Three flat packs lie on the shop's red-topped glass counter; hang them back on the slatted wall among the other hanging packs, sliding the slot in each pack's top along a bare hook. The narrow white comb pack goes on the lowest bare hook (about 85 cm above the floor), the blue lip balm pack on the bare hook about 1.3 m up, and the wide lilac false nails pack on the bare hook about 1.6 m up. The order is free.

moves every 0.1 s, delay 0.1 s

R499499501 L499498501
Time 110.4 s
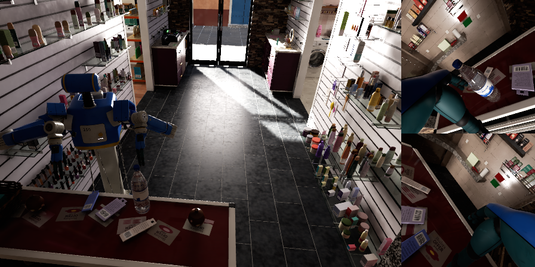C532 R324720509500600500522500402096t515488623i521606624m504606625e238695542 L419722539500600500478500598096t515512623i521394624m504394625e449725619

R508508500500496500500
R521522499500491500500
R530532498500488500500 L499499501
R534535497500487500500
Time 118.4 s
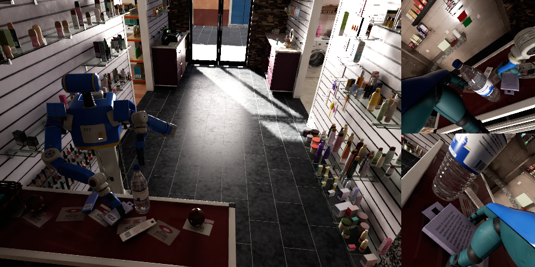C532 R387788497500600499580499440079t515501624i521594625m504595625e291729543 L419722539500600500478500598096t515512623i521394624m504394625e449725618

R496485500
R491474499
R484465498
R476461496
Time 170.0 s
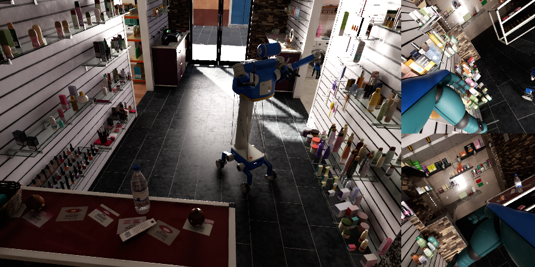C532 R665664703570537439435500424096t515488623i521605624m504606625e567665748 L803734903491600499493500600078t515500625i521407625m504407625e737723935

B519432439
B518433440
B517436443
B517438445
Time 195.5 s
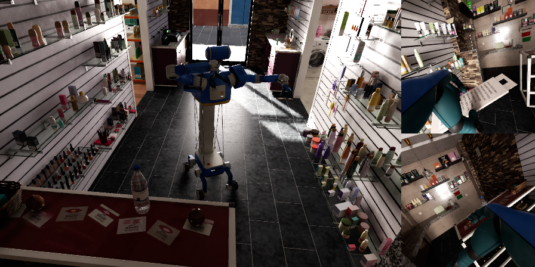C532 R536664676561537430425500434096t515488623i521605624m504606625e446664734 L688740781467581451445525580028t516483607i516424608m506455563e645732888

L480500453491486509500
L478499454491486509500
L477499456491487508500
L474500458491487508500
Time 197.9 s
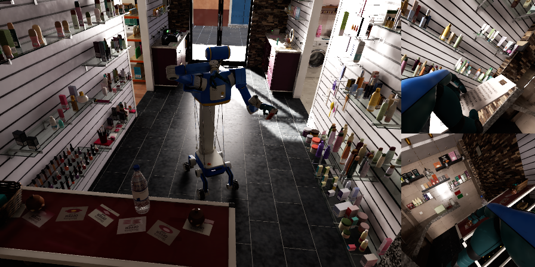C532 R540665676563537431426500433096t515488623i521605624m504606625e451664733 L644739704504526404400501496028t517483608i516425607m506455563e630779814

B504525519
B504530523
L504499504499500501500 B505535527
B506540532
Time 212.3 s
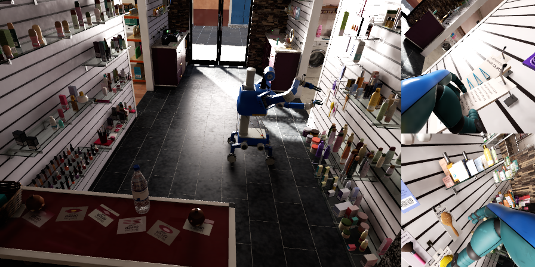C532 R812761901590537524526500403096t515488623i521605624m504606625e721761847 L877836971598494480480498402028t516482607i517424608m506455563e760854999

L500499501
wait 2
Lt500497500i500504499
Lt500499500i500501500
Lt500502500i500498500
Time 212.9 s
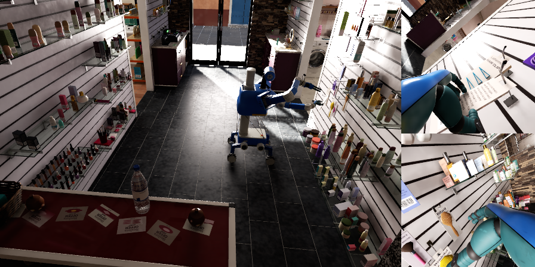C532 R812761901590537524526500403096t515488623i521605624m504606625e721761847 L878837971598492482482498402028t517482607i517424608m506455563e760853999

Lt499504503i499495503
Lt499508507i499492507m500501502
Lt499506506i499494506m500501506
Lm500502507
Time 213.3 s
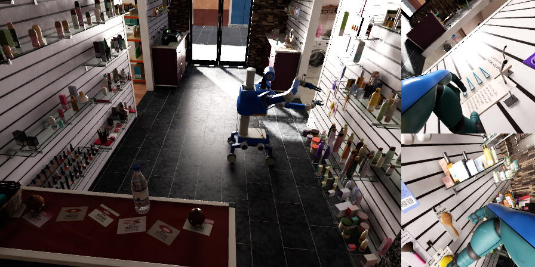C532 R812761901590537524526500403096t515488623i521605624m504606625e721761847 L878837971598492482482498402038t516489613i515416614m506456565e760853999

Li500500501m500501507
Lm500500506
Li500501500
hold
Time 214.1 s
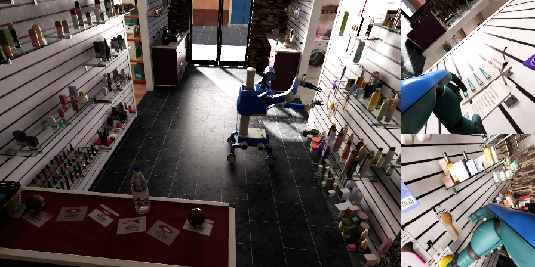C532 R813761901590537524526500403096t515488623i521605624m504606625e721761847 L875837971598492482482498402038t516490614i515417615m506456574e760854999

L454498506
L453498506
L451499505e472526513
L448499506
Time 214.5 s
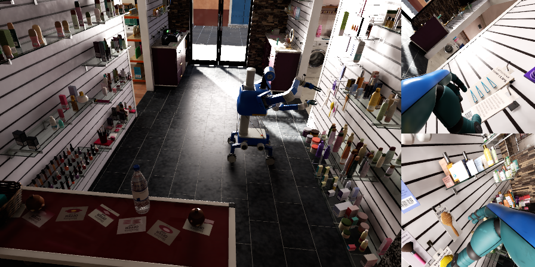C532 R812761901590537524526500403096t515488623i521605624m504606625e721761846 L856837973598493482481498402038t516490614i515417615m506456574e748868999

L447498506
L457498505
L478499503
L494499501
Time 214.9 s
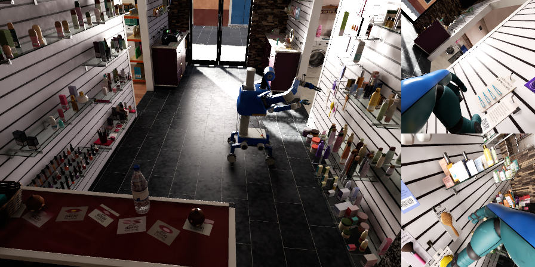C532 R812761901590537524526500403096t515488623i521605624m504606625e721761846 L836837975598492482481498402038t516490614i515417615m506456574e734878999

hold
hold
hold
hold
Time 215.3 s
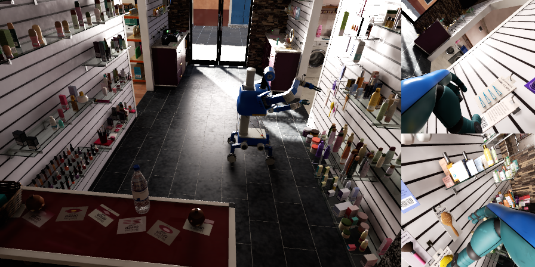C532 R812761901590537524526500403096t515488623i521605624m504606625e721761847 L836837975598492482482498402038t516490614i515417615m506456574e734878999

hold
hold
hold
hold
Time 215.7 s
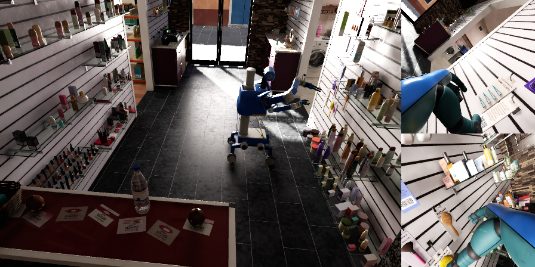C532 R812761901590537524526500403096t515488623i521605624m504606625e721761847 L836837975598492482482498402038t516490614i515417615m506456574e734878999

hold
hold
hold
hold
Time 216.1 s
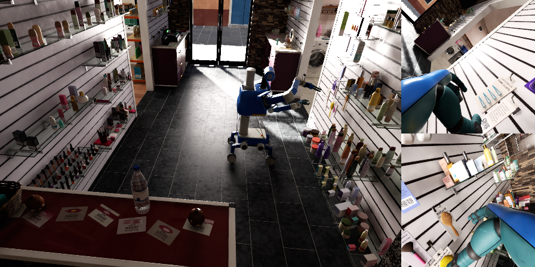C532 R812761901590537524526500403096t515488623i521605624m504606625e721761847 L836837975598492482482498402038t516490614i515417615m506456574e734878999

hold
hold
hold
hold
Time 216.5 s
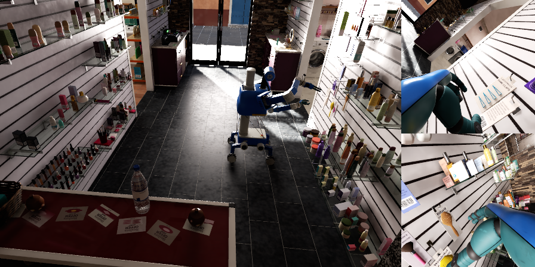C532 R812761901590537524526500403096t515488623i521605624m504606625e721761847 L836837975598492482482498402038t516490614i515417615m506456574e734878999

hold
hold
hold
hold
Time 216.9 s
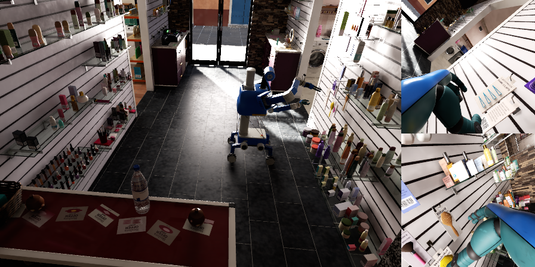C532 R812761901590537524526500403096t515488623i521605624m504606625e721761847 L836837975598492482482498402038t516490614i515417615m506456574e734878999

hold
hold
hold
hold
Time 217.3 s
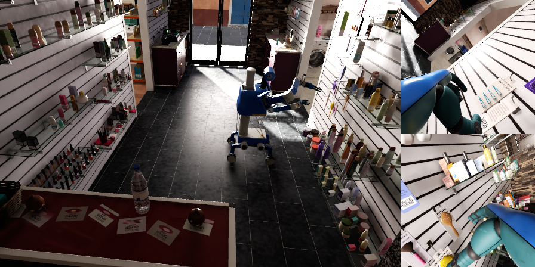C532 R812761901590537524526500403096t515488623i521605624m504606625e721761847 L836837975598492482482498402038t516490614i515417615m506456574e734878999

hold
hold
hold
hold
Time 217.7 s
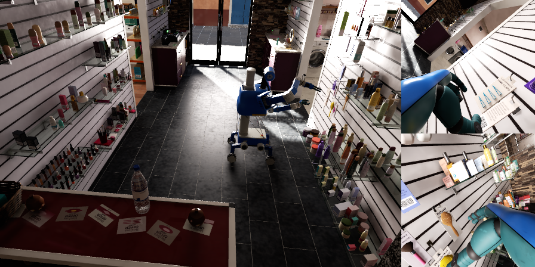C532 R812761901590537524526500403096t515488623i521605624m504606625e721761847 L836837975598492482482498402038t516490614i515417615m506456574e734878999

hold
hold
hold
hold
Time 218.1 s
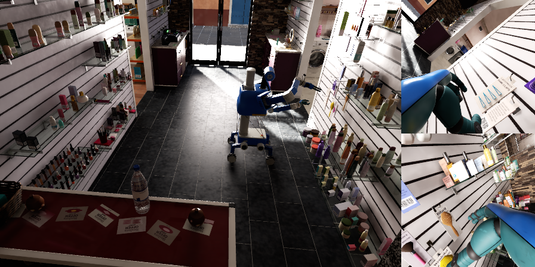C532 R812761901590537524526500403096t515488623i521605624m504606625e721761847 L836837975598492482482498402038t516490614i515417615m506456574e734878999

hold
hold
hold
hold
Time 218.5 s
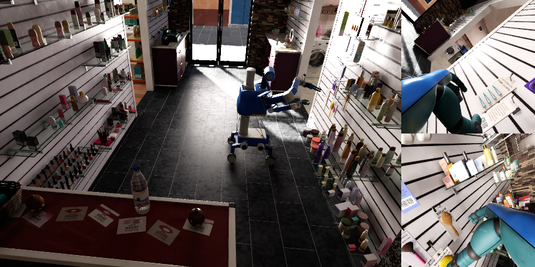C532 R812761901590537524526500403096t515488623i521605624m504606625e721761847 L836837975598492482482498402038t516490614i515417615m506456574e734878999

hold
hold
hold
hold
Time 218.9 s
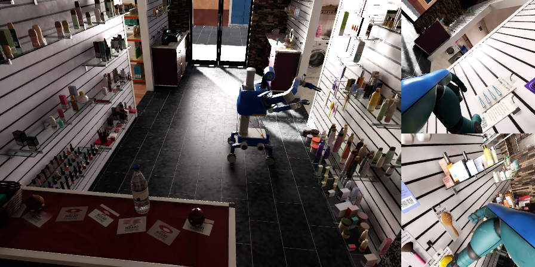C532 R812761901590537524526500403096t515488623i521605624m504606625e721761847 L836837975598492482482498402038t516490614i515417615m506456574e734878999

hold
hold
hold
hold
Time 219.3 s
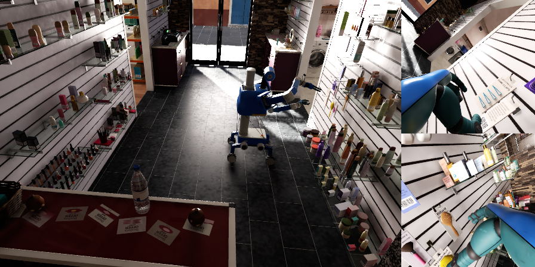C532 R812761901590537524526500403096t515488623i521605624m504606625e721761847 L836837975598492482482498402038t516490614i515417615m506456574e734878999

done
